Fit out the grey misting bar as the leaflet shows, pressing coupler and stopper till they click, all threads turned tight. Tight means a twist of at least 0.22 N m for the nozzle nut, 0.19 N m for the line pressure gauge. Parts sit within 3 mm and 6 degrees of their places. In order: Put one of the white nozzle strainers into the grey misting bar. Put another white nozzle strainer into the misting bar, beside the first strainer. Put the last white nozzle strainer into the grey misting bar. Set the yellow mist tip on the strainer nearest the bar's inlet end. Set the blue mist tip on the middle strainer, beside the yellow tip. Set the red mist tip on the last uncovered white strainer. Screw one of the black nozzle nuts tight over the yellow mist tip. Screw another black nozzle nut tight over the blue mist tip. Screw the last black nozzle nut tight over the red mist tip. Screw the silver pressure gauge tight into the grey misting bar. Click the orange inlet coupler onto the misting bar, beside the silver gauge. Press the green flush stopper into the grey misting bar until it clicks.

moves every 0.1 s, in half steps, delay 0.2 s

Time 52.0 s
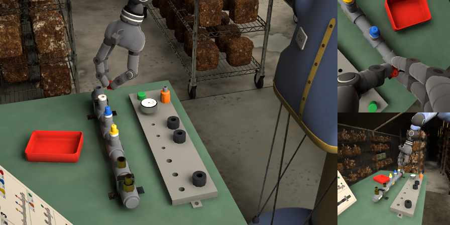C536 R461687547468593484413477543002t500487676i515507676m485515679e498560657

hold
hold
R498500489503500503500
R493504480505500504500
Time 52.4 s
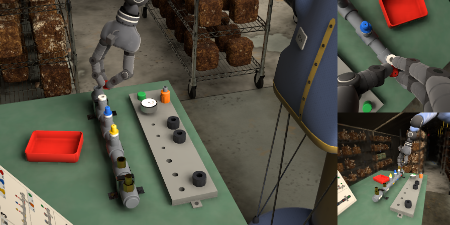C536 R459688549467593485413476544002t500487676i515507676m485515679e497562659

R492506476507500505500
R493506480505500504500
R495506485503500503500
R498508493
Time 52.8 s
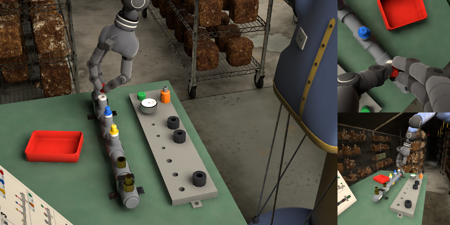C536 R457689545465593489414473543002t500487676i515507676m485515679e495561652

R501508496
R503508499
R503508499
R503506499
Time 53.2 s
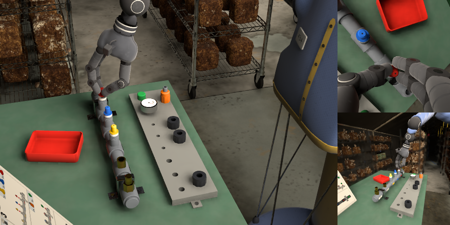C536 R456692544464593489414472543002t500487676i515507676m485515679e494561648

R503502497
hold
R503498499
hold
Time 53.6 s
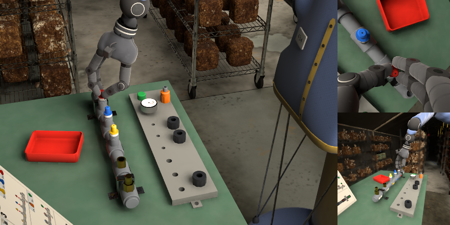C536 R456693544464593489414472543002t500487676i515507676m485515679e493562648

hold
Rm500492497
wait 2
Rt500502499m500496499
R503496499t500501500m500500501e503498499
R503494499t500498500i500502500m500502500
R503492497t500497500i500503500m500503499
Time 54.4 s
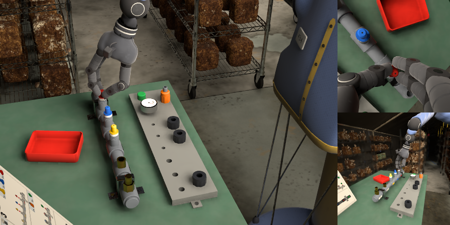C536 R456693544464593489414472543002t500487676i515507676m485515679e493562648

R503488499t500496500i500505500m500503499
R503482499t500492500i500511501m500507500
R503474499t500485500i500519501m500514500
R507466494t500486500i500518501
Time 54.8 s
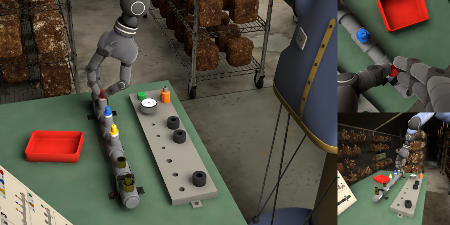C536 R456692544464593489414472543008t500483677i515509676m485518678e494561648

R524462475501500498500i500513501
R547462454503498497500
R568472434507494494500e506468434
R578486423508490490500e501472419
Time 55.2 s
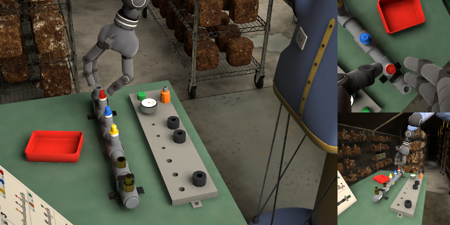C536 R458686542464593489414472543039t500468677i515529678m485531678e496558648

R582496418507490488500e496482413
R582502420507490488500e494490414
R582506420505490487500e494496412
R582508418506490485500
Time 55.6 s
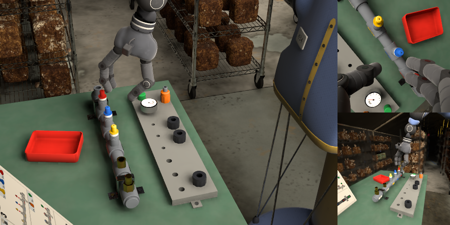C536 R473682527471595492410475537042t500467677i515531678m485532678e497551630

R582512418506490485500
R584516418505490487500
R582520420505490487500e497512411
R581522421505490487500
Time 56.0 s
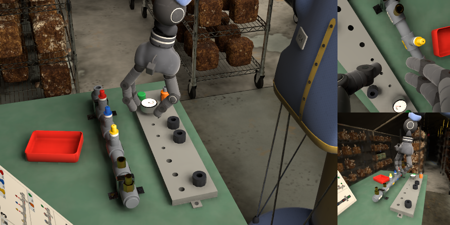C536 R490685510480598495406483529042t500467677i515531678m485532678e496550610

R581526421505490487500
R578532423503490486500
R573542425503490486500
R568550432502490488500
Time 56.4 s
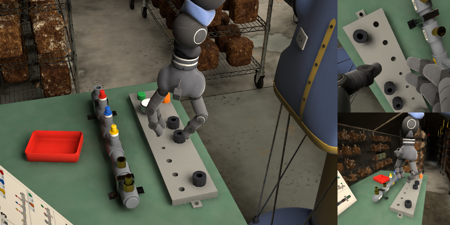C536 R509690491491600498403491521042t500467677i515531678m485532678e496554585

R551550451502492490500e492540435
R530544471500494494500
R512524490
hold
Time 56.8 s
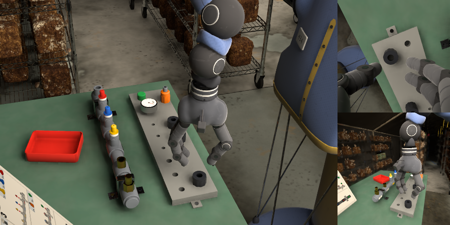C536 R521700479498600500401498515042t500467677i515531678m485532678e495561572

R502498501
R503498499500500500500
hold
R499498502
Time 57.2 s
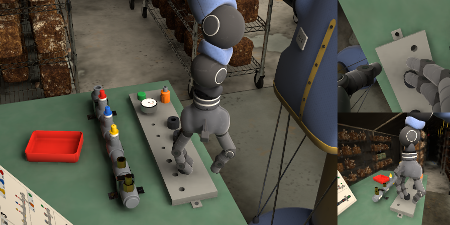C536 R522703478499600500401499514042t500467677i515531678m485532678e494563570

R491490514
R479482528
R466488545
R458498555501500498500
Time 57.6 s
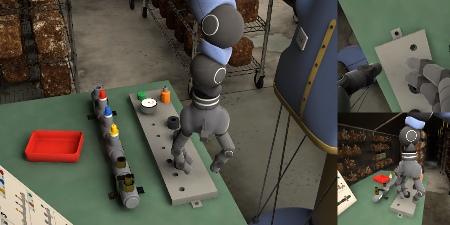C536 R521702480499600500401499513042t500467677i515531678m485532678e494562574

R465508549
R478512530
R491508512
hold
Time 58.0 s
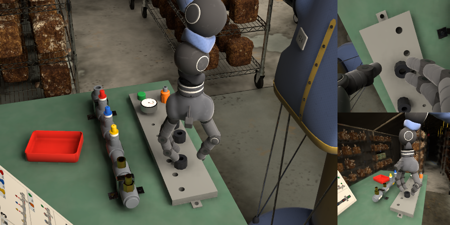C536 R513702490501600500401501513042t500467677i515531678m485532678e491563583

R503498499
hold
hold
hold
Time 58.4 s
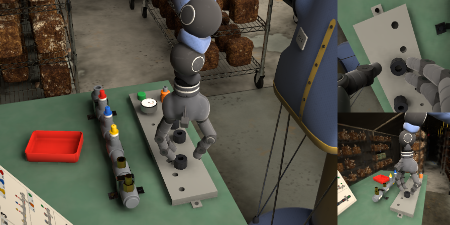C536 R512703491500600500401500513042t500467677i515531678m485532678e490563584

R498502506
R494506511
R494516511
R497524507
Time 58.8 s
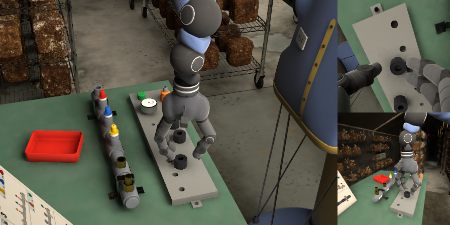C536 R512704492500600500401500513042t500467677i515531678m485532678e490563585

R501528503
R502526501e493514491
R503518499
R503510499499500502500
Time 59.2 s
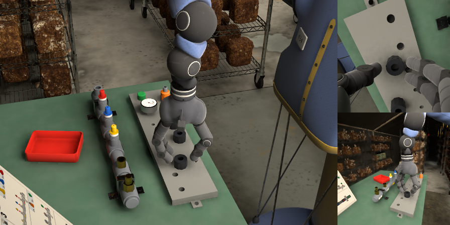C536 R510708494500600500401500513042t500467677i515531678m485532678e487566585

hold
hold
hold
R503500499t500509500i500492500m500491500
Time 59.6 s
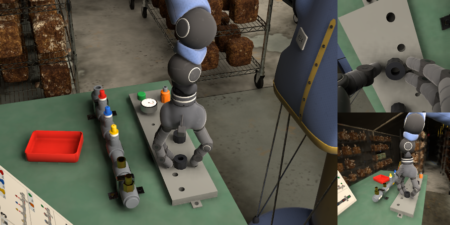C536 R510712494500600500401500513042t500467677i515531678m485532678e487567584

Rt500512500i500488500m500487500
Rt500512500i500488500m500488500
Rt500506498i500495499m500495498
Rt500516493i500489495m500488495
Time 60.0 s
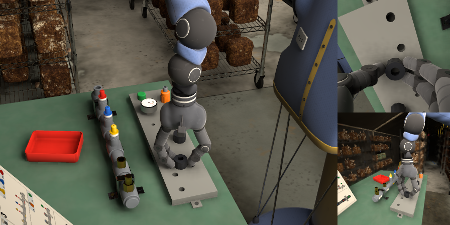C536 R510712494500600500401500513027t500474677i515524679m485524679e487568584

R503500499t500526488i500482492m500481492
R503494499t500525488i500481492m500480492
R503486499t500526488i500479492m500478491
R498468499m500478492
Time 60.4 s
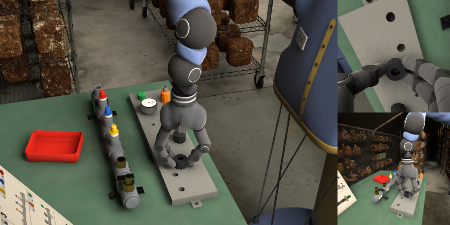C536 R510712494500600500401500513024t500477676i515523678m485524678e487568584

R493442502t500525489
R478422509
R458418514
R438426522
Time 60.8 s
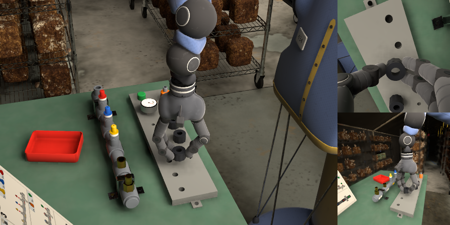C536 R509703494500600500401500513024t500477676i515523678m485523678e489564587

R426438526e515470551
R417450528
R412458529
R409470532
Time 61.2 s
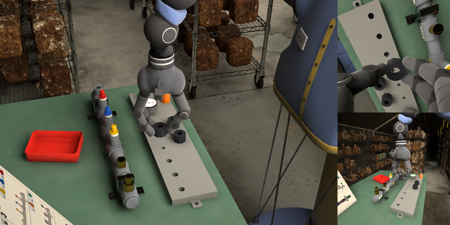C536 R493688500500600500401500513024t500477676i515523678m485523678e493555601

R409480532
R419492527
R442504519
R466508511
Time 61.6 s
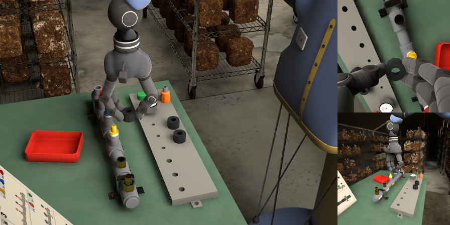C536 R474684507501600500401501513024t500477676i515523678m485523678e492555609

hold
hold
hold
R503500499
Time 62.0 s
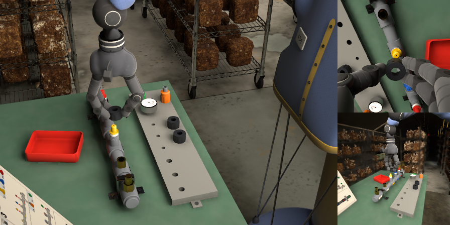C536 R469685509500600500401500513024t500477676i515523678m485523678e492556609

hold
hold
R503500499
hold
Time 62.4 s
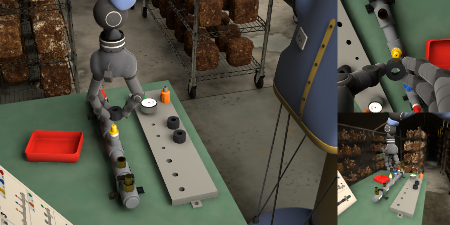C536 R469685509500600500401500513024t500477676i515523678m485523678e492556609

hold
hold
R499498491
R498500482
R497504480
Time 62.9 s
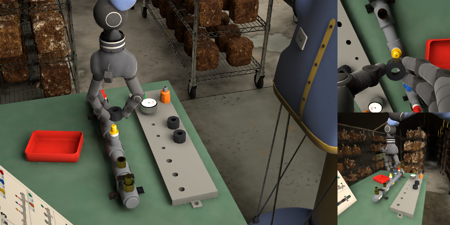C536 R469685508500600500401500513024t500477676i515523678m485523678e491556609

R498506482
R500506487
R501504492
R501506496
